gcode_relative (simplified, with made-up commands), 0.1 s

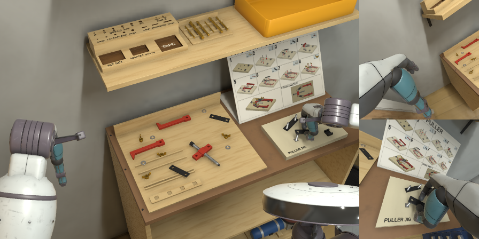R 619 -374 63, 2 1 -100, 91 -41 2, 6, tips 24 38 133, 27 74 135, 9 56 79. L 644 495 317, 0 0 -100, -100 0 0, 119, tips 22 14 152, 30 -130 154, 6 -130 154. Base. Camera -136 444 1195, 64 -26 -72, -40 -92 -2

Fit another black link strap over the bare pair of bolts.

T1 G91 G1 X0.1 Y-0.2 Z-3.5 A0.0 B0.0 C0.0 S0.0
